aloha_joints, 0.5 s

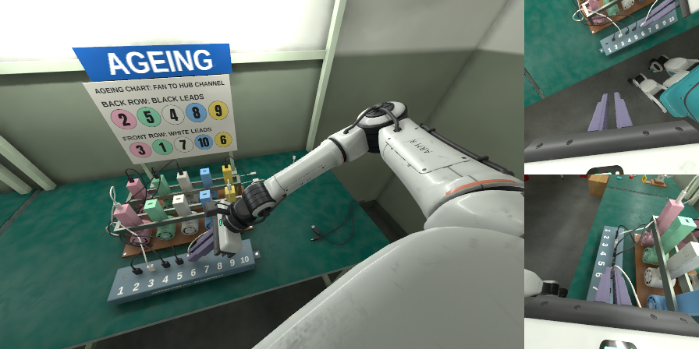R joints 88 40 -119 116 -120 19 -162, 418 9 80, 21 69 -69, 96 -29 0, 7. L joints 118 67 -84 120 117 -111 25, 329 291 341, 0 0 -100, -56 -83 0, 14. Torso joints 391. Base. Head -31 42. Camera 141 -43 567, 63 -39 -67, -52 -85 0
[2.065, 1.174, -1.468, 2.102, 2.041, -1.937, 0.437, 0.11, 1.530, 0.704, -2.069, 2.020, -2.095, 0.326, -2.829, 0.05, 0.391, 0.000, 0.000, 0.000, -0.546, 0.735]

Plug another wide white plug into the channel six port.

[2.064, 1.175, -1.469, 2.102, 2.041, -1.936, 0.437, 0.11, 1.522, 0.699, -2.073, 2.003, -2.088, 0.318, -2.841, 0.00, 0.391, 0.000, 0.000, 0.000, -0.547, 0.735]
